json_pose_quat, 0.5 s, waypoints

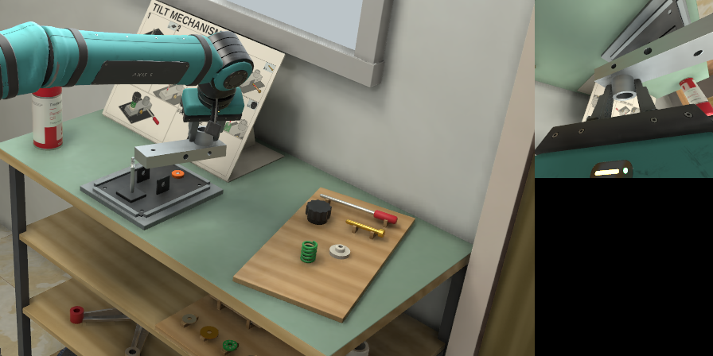R 600 -53 167, 30 36 -89, -76 65 1, 36. Camera -688 -955 962, 75 44 -49, 55 -83 10
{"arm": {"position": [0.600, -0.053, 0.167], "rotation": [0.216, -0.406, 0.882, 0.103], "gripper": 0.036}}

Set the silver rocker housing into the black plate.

{"arm": {"position": [0.630, 0.044, 0.177], "rotation": [0.238, -0.528, 0.800, 0.158], "gripper": 0.000}}
